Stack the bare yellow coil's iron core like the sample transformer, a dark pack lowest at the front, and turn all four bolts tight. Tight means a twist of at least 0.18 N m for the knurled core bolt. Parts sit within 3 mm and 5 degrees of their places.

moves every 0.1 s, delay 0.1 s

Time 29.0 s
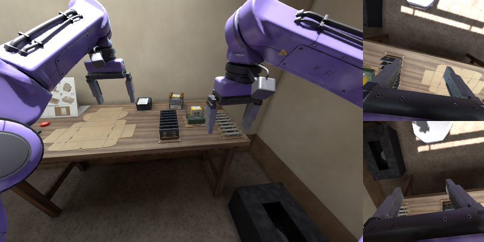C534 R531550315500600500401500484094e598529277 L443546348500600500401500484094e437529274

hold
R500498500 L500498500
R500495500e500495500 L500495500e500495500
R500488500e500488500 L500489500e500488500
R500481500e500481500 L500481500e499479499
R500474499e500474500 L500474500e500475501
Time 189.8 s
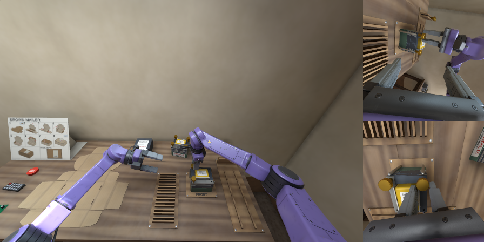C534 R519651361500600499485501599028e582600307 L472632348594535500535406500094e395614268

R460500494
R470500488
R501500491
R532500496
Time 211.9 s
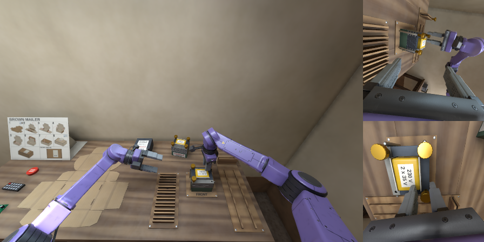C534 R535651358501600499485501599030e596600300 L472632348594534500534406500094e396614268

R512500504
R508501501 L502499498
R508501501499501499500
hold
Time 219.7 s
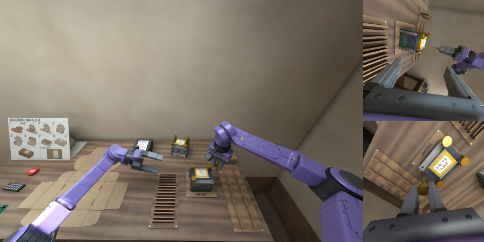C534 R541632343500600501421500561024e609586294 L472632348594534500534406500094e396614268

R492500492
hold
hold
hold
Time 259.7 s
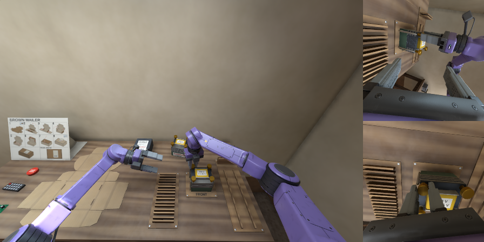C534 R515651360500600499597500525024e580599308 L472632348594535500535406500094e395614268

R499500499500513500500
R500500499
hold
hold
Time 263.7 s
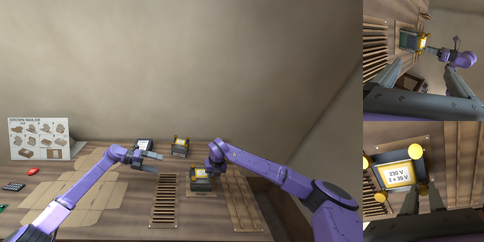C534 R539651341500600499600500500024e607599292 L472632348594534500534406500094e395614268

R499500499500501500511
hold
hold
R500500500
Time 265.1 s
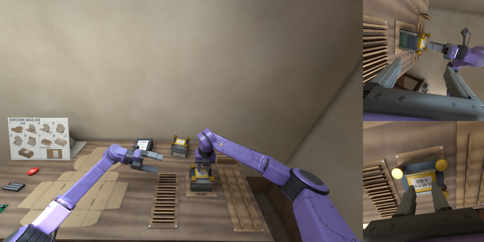C534 R526646351500600499600500499035e593598303 L472632348594535500535406500094e395614268

R474515520
R488516509
R496514503
hold
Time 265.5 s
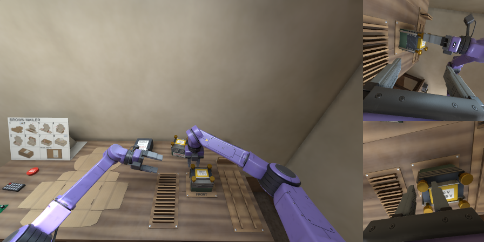C534 R516649359501600499600499500035e581599307 L472632348594534500534406500094e396614268

hold
hold
hold
R500500500500500500465
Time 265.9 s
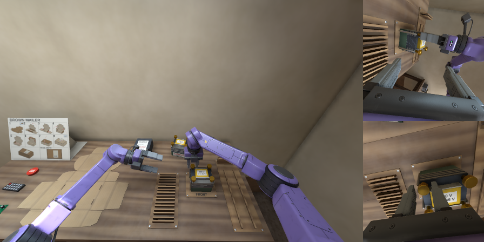C534 R515651360500600499600500500035e580601307 L472632348594534500534406500094e395614268

hold
hold
hold
hold
hold
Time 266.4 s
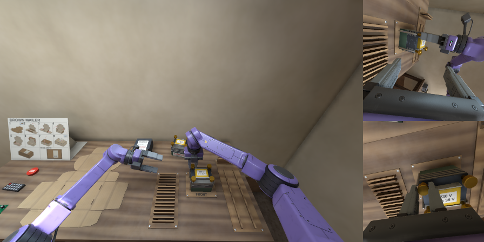C534 R515651360500600499600500499024e580601307 L472632348594535500535406500094e395614268

R499500500500501500500
R499500500500509500500
R499500500500516500500
R499500500500517500500
hold
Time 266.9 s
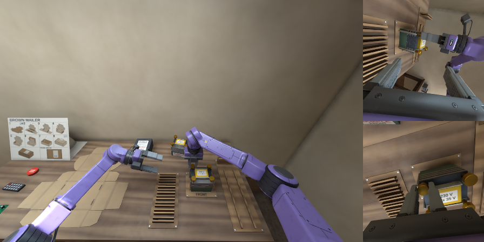C534 R515651360500600499599500489024e580601307 L472632348594535500535406500094e395614268

hold
hold
hold
hold
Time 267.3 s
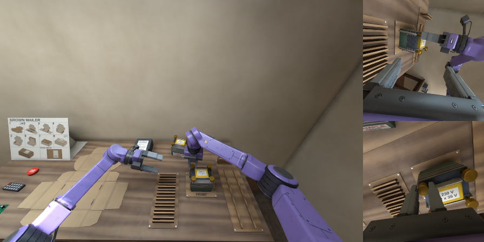C534 R515651360500600499599500484024e580601307 L472632348594535500535406500094e395614268

R499501500500507501500
R499501500500513500500
R499501500500513500500
hold
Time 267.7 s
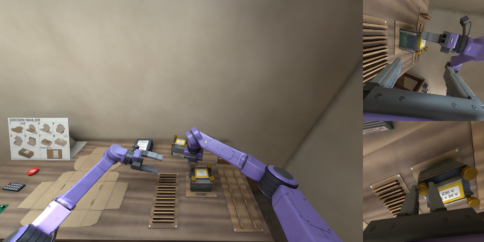C534 R515651360500600499597500476024e580602307 L472632348594535500535406500094e395614268

hold
hold
hold
hold
R499501500500508500500
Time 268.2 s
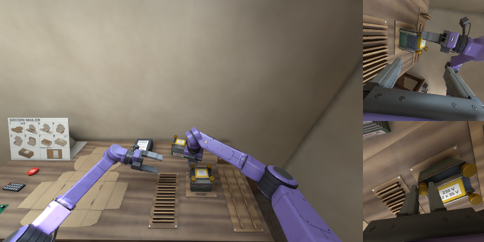C534 R515651360500600499596499473024e580602307 L472632348594535500535406500094e395614268

R499501500500513500500
R499501500500514500500
hold
hold
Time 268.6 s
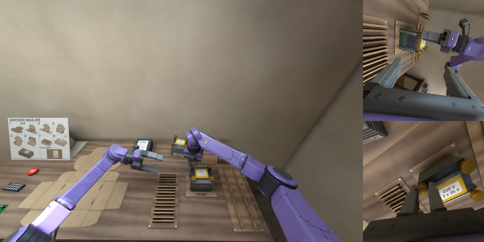C534 R515651360501600499593499462024e579602307 L472632348594535500535406500094e395614268

hold
hold
hold
R499501500500507501500
R499501500500513501500
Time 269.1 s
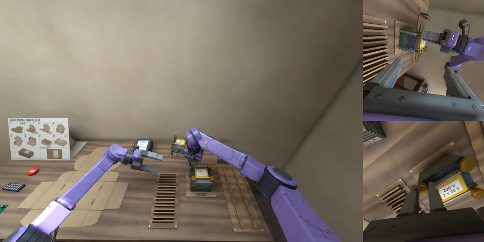C534 R515651360501600499592499461024e579602307 L472632348594535500535406500094e395614268

R499501500500513501500
hold
hold
R499501500500502500500
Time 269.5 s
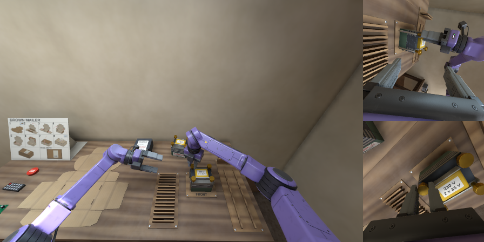C534 R515651360500600499587500451024e579603307 L472632348594535500535406500094e395614268

hold
hold
R500500500500500500500
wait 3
R500500500500500500516
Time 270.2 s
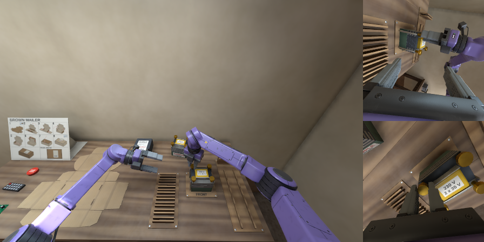C534 R515651360500600499587500450024e580603306 L472632348594534500534406500094e395614268

hold
hold
hold
hold
R500497500
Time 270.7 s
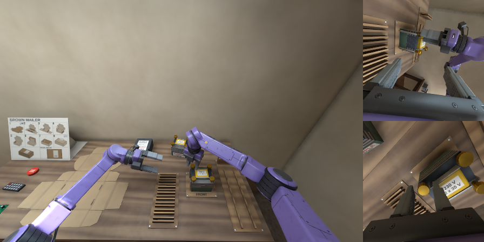C534 R515651360500600499587500450040e580603306 L472632348594534500534406500094e395614268

R500492500
R509476499
R521459498500500500540
R540452497500500500540
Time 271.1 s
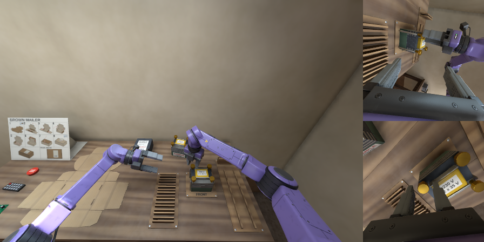C534 R517646359500600499587500450040e582601307 L472632348594534500534406500094e396614268

R558454496500500500540
R571461495499500500540
R577465495499500500540
R573469495499500500534
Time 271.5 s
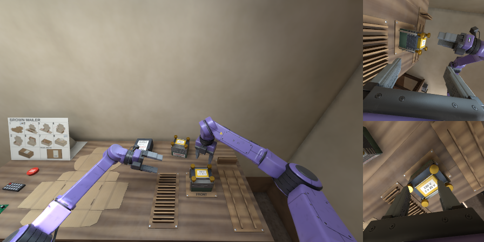C534 R532635359500600500587500450075e592595304 L472632348594534500534406500094e395614268

R564473495e539485476
R550479496
R535485497
R521491498
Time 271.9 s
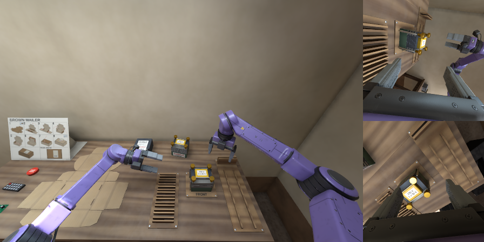C534 R552626358499600499587500450094e606589296 L472632348594534500534406500094e395614268

R511495499
hold
hold
hold
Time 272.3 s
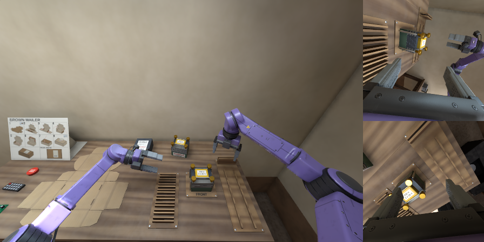C534 R555625357500600499587500450094e607588295 L472632348594534500534406500094e395614268

R500500500
hold
hold
hold
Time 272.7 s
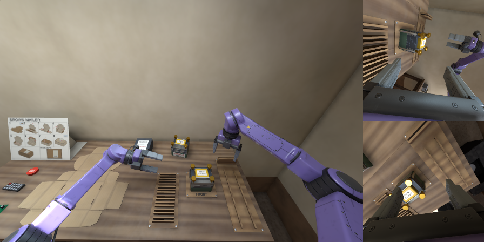C534 R555625357500600499587500450094e607588295 L472632348594534500534406500094e395614268

hold
hold
hold
hold
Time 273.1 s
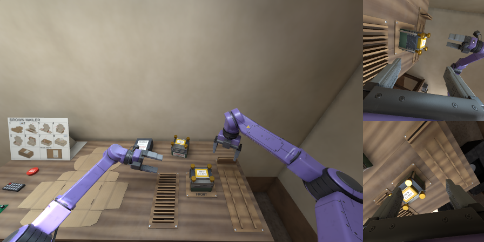C534 R555625357500600499587500450094e607588295 L472632348594534500534406500094e395614268

done
